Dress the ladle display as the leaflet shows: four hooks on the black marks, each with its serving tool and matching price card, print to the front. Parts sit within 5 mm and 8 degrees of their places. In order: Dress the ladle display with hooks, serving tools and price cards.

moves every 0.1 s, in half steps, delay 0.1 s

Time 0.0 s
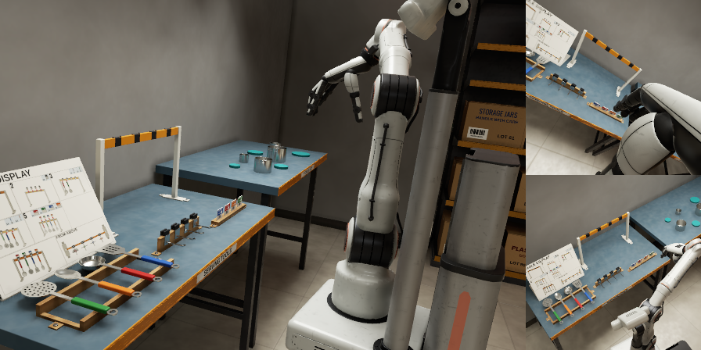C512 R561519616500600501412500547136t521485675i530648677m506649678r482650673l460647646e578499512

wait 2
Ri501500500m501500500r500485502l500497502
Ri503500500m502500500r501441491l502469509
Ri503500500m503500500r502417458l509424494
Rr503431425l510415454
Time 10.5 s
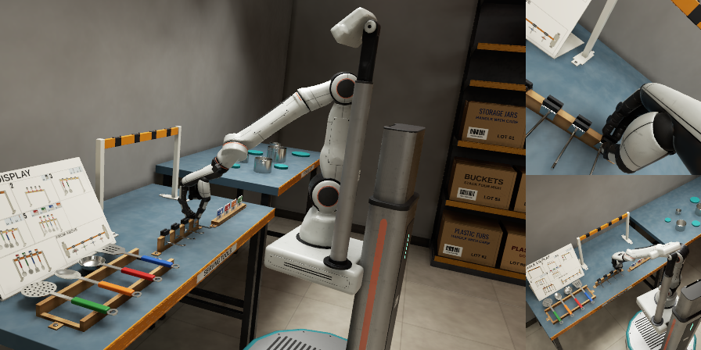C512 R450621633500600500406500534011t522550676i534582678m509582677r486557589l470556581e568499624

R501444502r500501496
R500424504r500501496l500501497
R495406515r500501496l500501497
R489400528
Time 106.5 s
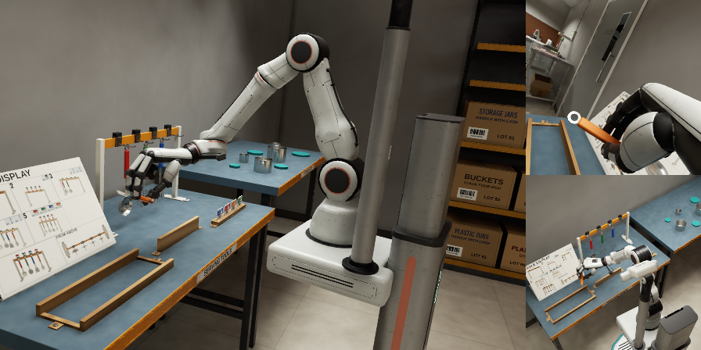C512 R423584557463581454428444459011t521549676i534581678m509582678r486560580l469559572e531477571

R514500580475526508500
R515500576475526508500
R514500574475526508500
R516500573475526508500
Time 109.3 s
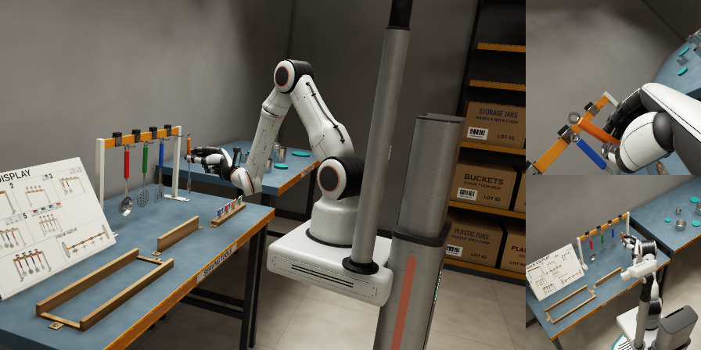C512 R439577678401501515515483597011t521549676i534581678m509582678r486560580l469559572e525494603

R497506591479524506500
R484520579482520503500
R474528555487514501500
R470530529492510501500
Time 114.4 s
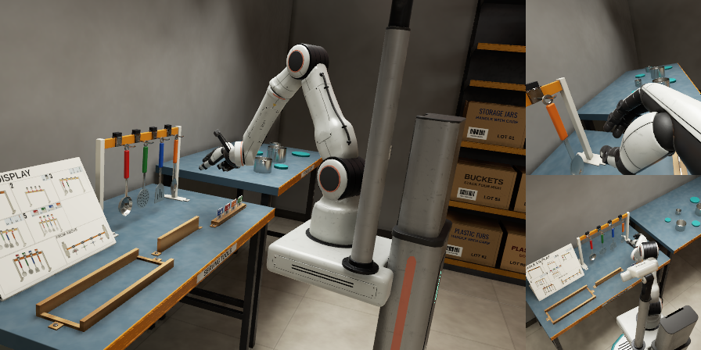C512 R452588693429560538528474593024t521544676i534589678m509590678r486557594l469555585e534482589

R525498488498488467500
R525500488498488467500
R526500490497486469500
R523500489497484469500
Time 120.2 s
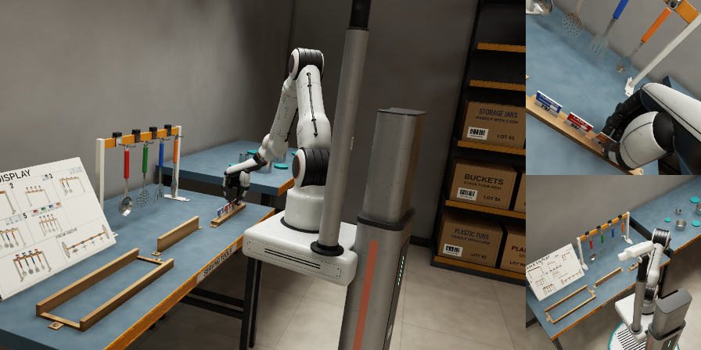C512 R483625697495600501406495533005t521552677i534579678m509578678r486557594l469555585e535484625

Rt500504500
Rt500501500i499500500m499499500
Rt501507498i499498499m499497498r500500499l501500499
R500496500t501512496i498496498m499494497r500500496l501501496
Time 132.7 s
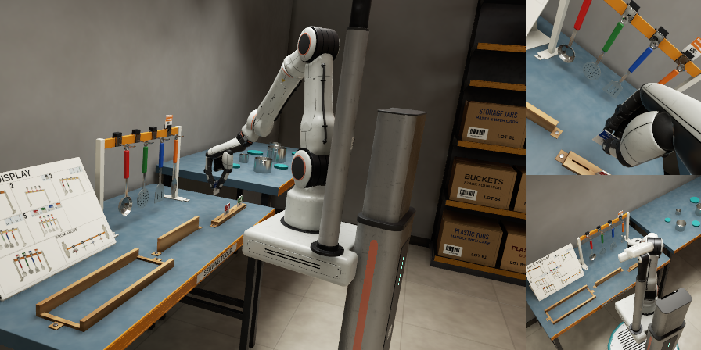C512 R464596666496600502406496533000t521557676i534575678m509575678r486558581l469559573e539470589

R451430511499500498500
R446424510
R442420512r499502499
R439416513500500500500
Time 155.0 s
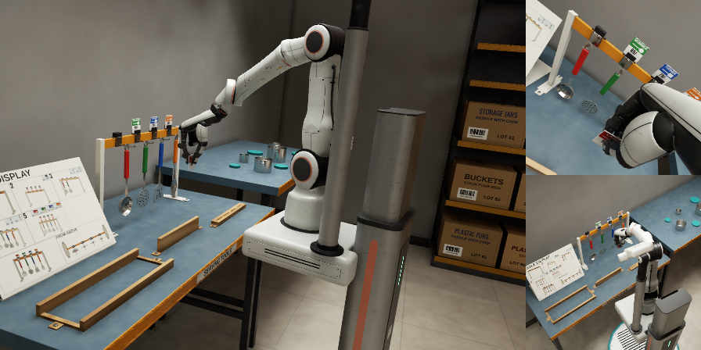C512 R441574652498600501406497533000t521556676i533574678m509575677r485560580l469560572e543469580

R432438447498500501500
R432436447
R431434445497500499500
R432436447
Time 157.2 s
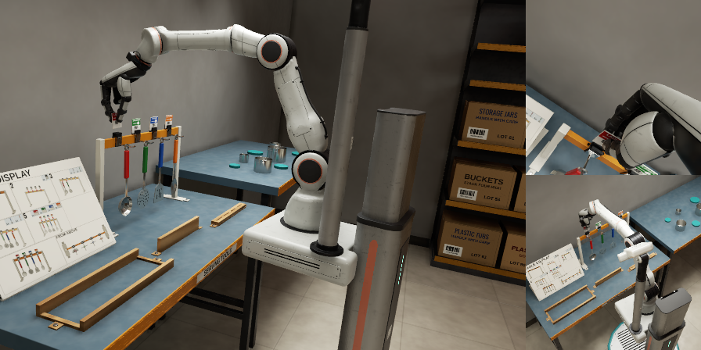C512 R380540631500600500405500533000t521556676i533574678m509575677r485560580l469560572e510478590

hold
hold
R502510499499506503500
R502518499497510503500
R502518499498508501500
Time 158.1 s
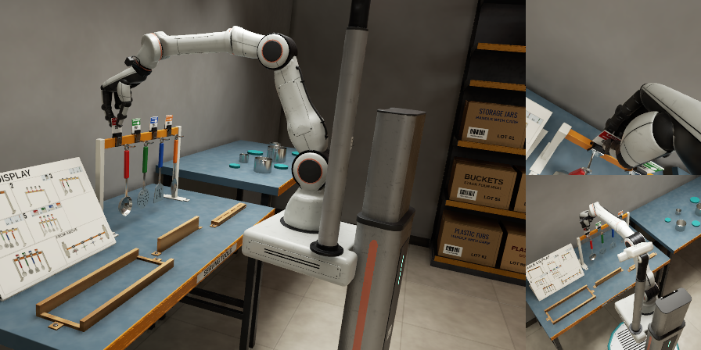C512 R380545631499600499407500538000t521556676i533574678m509575677r485560580l469560572e511477589

R502512499
R504510499
R504506499
hold
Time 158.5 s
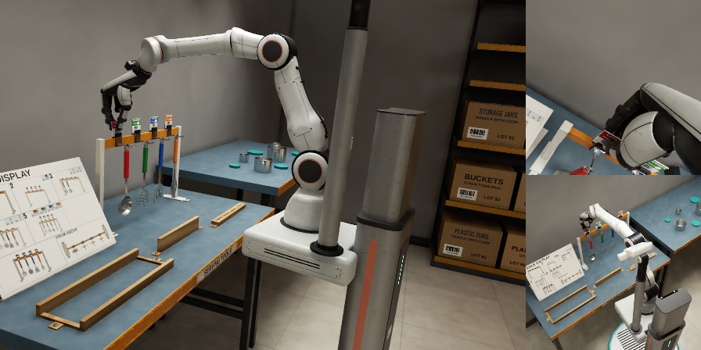C512 R380547631499600499407499538000t521556676i533574677m509575677r485560580l469560572e511477589

R503504501
hold
hold
hold
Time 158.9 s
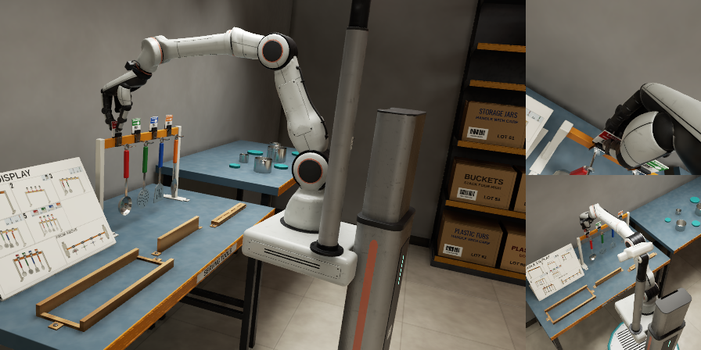C512 R380547631499600499407499538000t521556676i533574677m509575677r485560580l469560572e511477589

R503502501t500506498i499496499m500497499
R503500501t500499500i500499500m500499500
Ri500501500m500501500
Rt500499500i500502500m500502500
Rt500499500i500503500m500503500
Rt500498500i500503500m500503500
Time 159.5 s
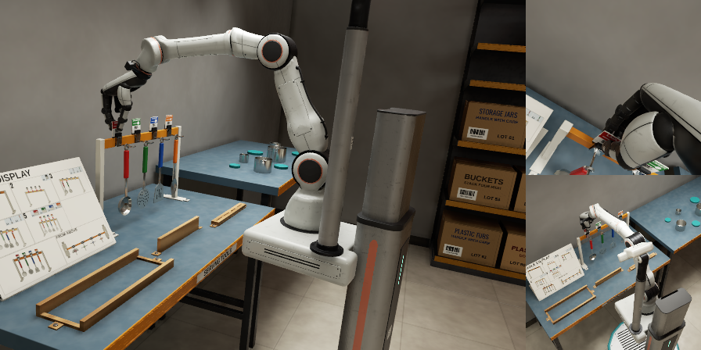C512 R380548631499600499407500538001t521554676i533575678m509576677r485560580l469560572e510477589

Rt500491500i500511500m500510500r500500504l501497503
R502494499t501485500i500516500m500515500r500498505l500498504
R502480499t501482500i500519500m500518500r501496506l501497508
R504462499t500488501i500514501m500513501r500498508l501499505
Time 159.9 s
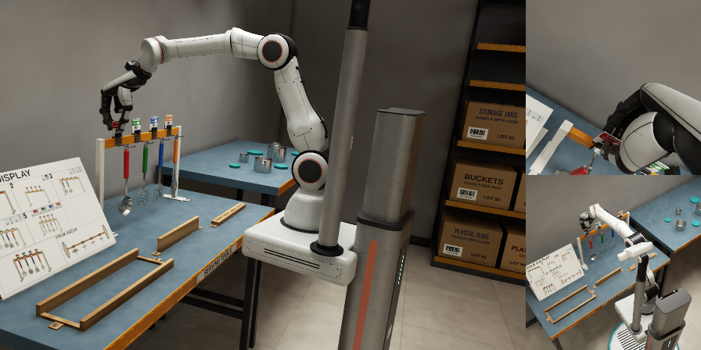C512 R380547631499600499407500538020t521545676i533586678m509587677r486559583l469557575e510477589

R506438500
R512426498t500499500r500501505l500500502
R544446485r500500503l500500502
R578480474r500500503l500500502
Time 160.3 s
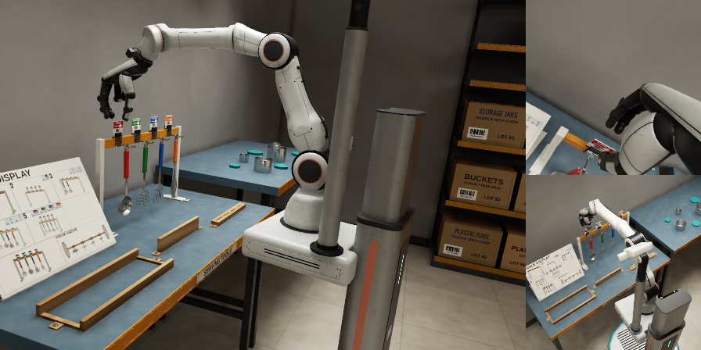C512 R381536631499600499407499538045t521533677i533599678m509599678r486557591l469556580e512477589

R596504467l501500502
R603518466l501500502
R602526464
R600528465l500499501
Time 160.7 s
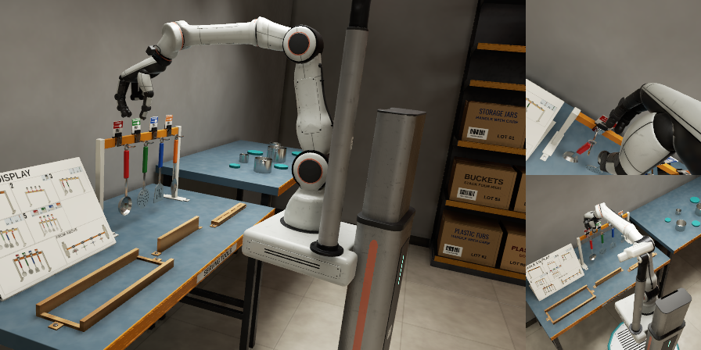C512 R402536623498600499407498538044t521534676i533600678m509600678r486557594l470556584e536469580

R600530465
R600532465
R595532467
R585528471
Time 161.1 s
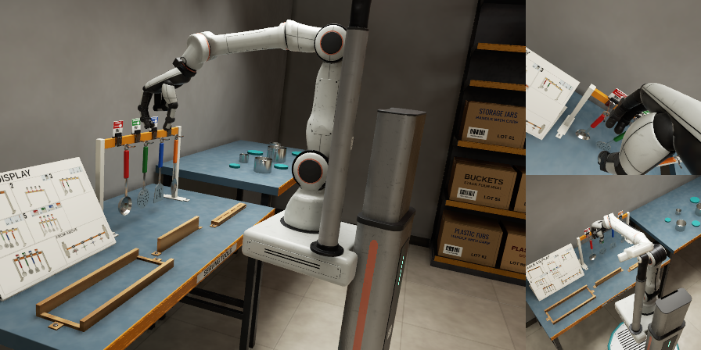C512 R421542616498600500407498538044t521534676i533600678m509600678r486557594l469555584e552469574

R569522478
R550516485
R525508492
R506502500
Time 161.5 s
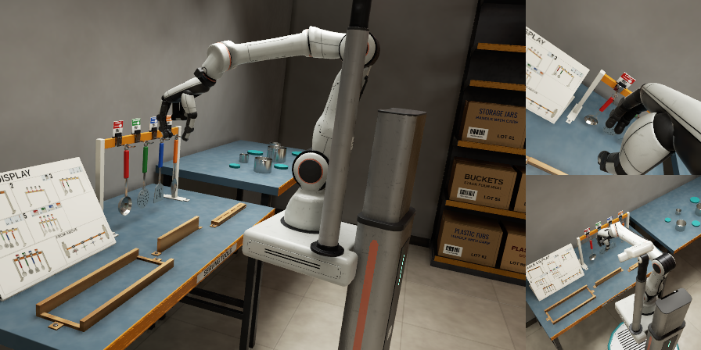C512 R436547611498600500407498538044t521534676i533600678m509600678r486557594l469555584e566471569

hold
hold
hold
hold
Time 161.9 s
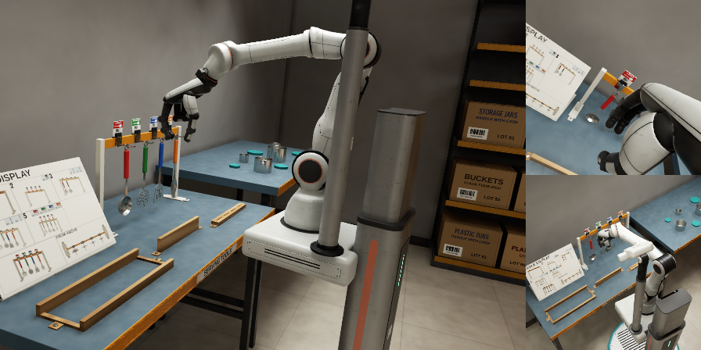C512 R437547611499600499407499538044t521534676i533600678m509600678r486557594l469555584e566471569

hold
R500500500
hold
hold
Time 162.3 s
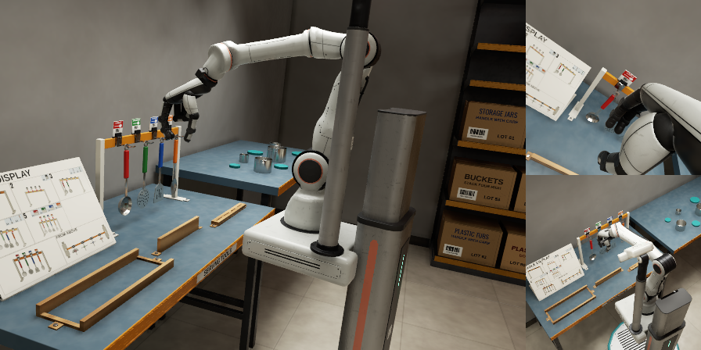C512 R437547611499600499407499538044t521534676i533600678m509600678r486557594l469555584e566471569

hold
hold
hold
hold
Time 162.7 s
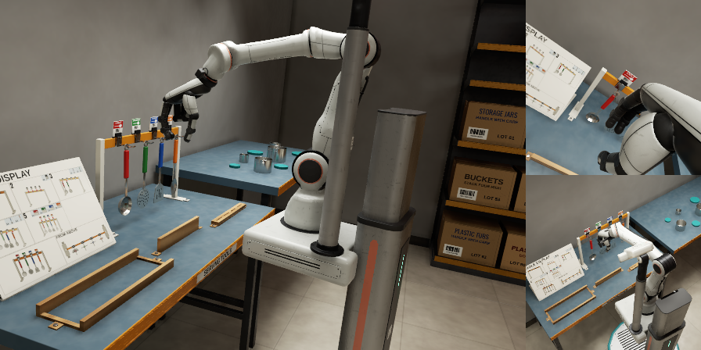C512 R436547611499600499407499538044t521534676i533600678m509600678r486557594l469555584e566471569

done
